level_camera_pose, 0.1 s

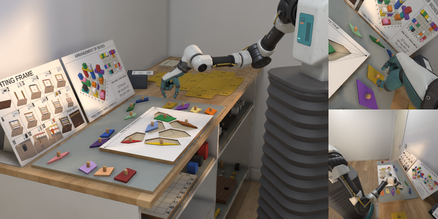R 28 638 1930, 0 100 -1, -97 1 25, 17, tips 15 24 124, 15 70 126, 6 43 74, -10 40 66, -22 39 60. Base. Camera 1567, 0 34 94, 100 0 0
R507660733500600499403501525017t500500500i500500500m500500500r500500500l500500500 B500500500

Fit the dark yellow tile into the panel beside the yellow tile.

R507661733501600500404501526017m500500499
